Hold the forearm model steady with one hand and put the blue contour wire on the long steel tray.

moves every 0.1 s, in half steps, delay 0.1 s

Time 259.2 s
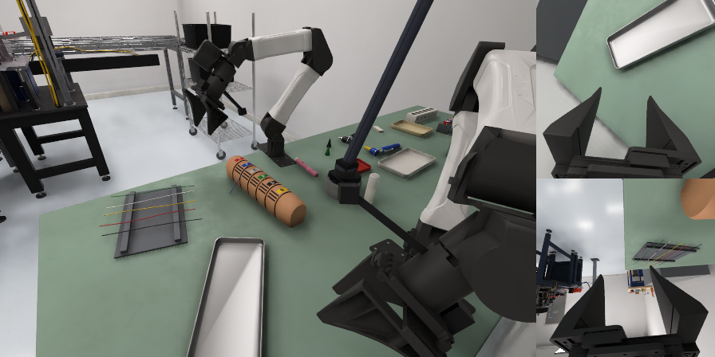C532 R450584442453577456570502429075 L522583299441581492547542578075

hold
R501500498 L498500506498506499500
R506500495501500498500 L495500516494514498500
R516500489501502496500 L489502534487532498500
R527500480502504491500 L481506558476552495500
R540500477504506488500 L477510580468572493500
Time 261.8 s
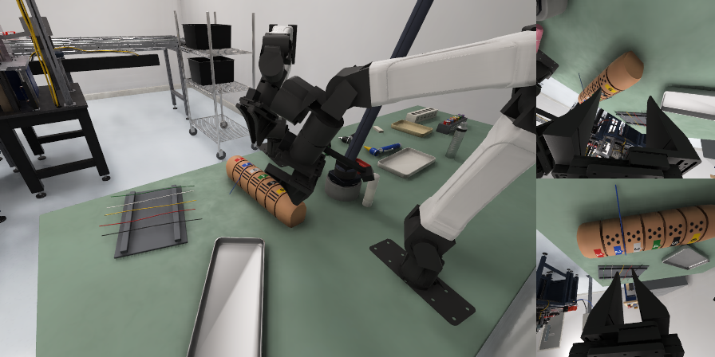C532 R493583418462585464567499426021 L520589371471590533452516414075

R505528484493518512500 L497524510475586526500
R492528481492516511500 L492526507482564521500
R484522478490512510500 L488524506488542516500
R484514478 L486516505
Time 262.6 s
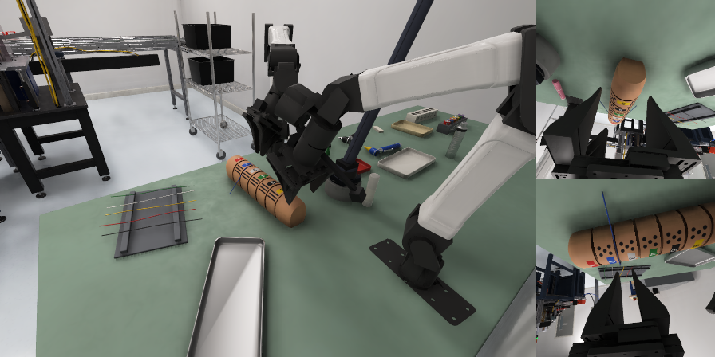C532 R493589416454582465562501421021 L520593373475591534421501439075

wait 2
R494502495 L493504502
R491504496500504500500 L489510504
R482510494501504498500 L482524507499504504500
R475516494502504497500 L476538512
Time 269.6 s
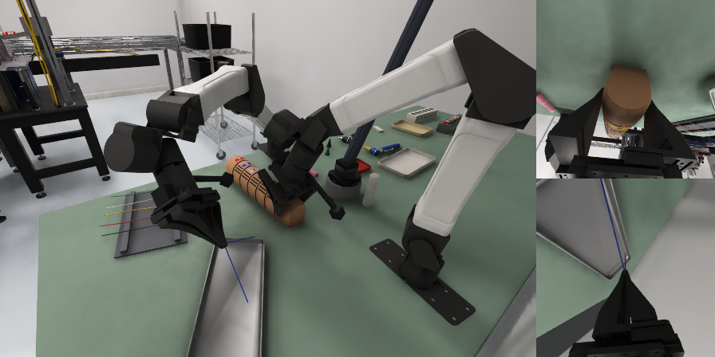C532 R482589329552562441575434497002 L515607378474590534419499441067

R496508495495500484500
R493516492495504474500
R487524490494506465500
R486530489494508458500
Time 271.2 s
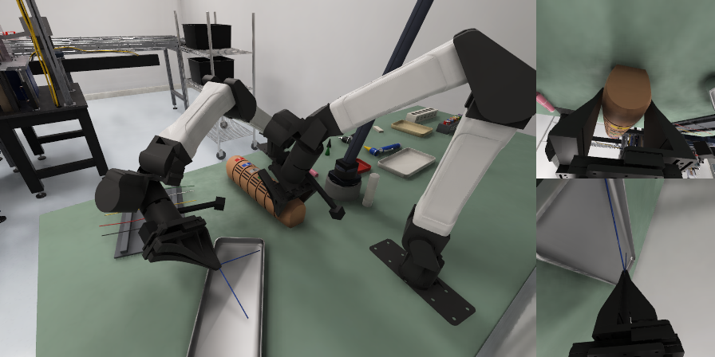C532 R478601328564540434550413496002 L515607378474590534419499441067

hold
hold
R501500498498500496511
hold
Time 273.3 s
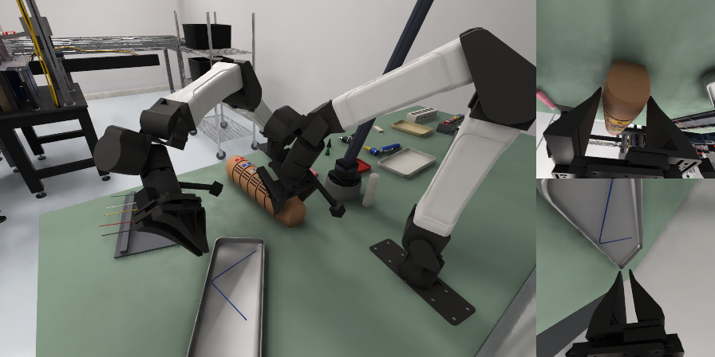C532 R472590331540562433579439491013 L514603377472589535420498440075

R487460548524524531540 L538414456
R487476538520520523540 L545414454
R488492529518516513540 L546428459
R493500520514510508540 L545448466
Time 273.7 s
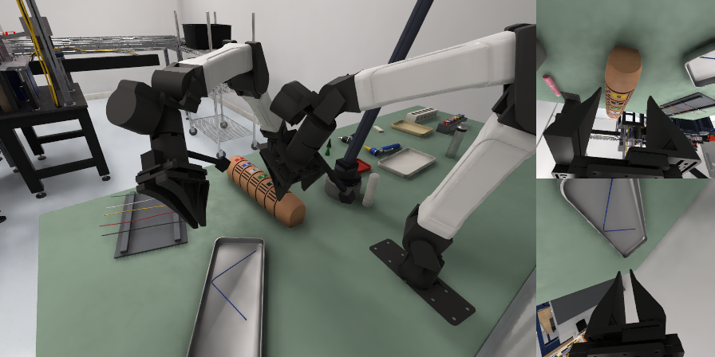C532 R471582336525572435585452479038 L516589372469588536420496440075

R496502512509506504526 L539472474
hold
L520496490498502493500
hold
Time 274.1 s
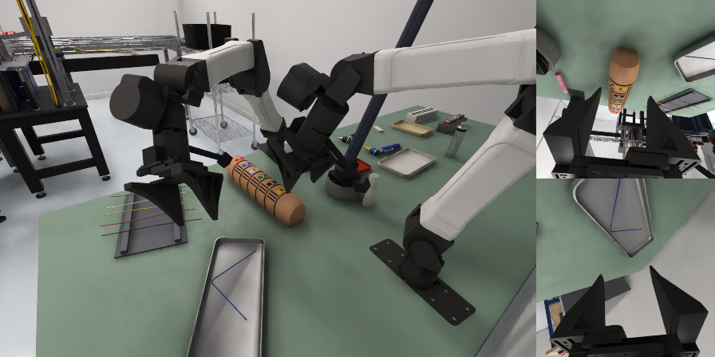C532 R470582337521575437586455475075 L520584369472590534420498440075

hold
hold
hold
hold
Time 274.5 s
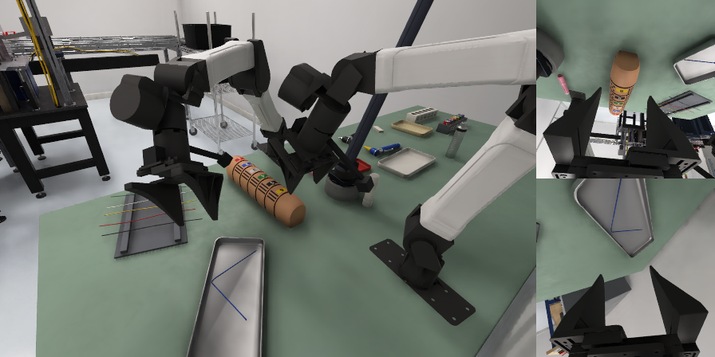C532 R470582337521575437586455475075 L521584369473590534420498440075

hold
hold
hold
hold
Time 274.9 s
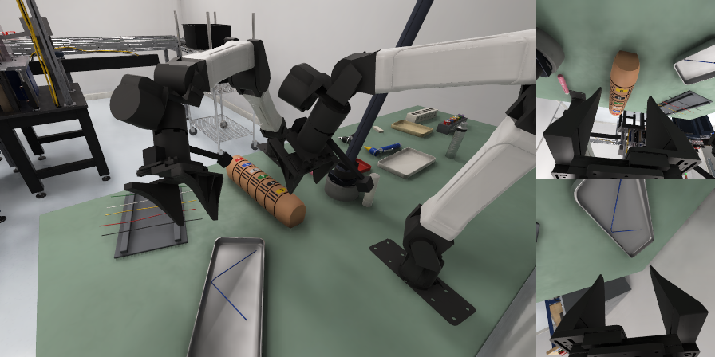C532 R470582337521575437586455475075 L521584369473590534420498440075

hold
hold
hold
hold
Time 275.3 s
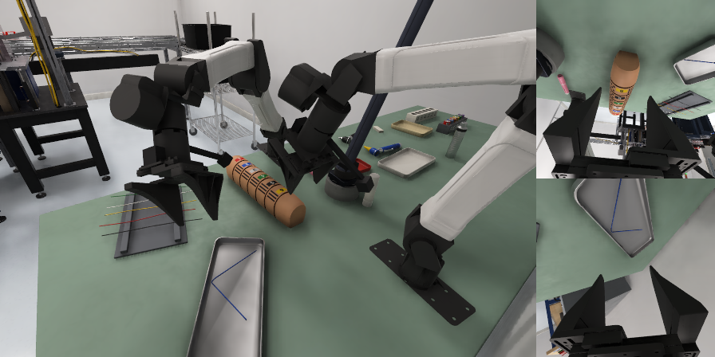C532 R470582337521575437586455475075 L521584369473590534420498440075

done
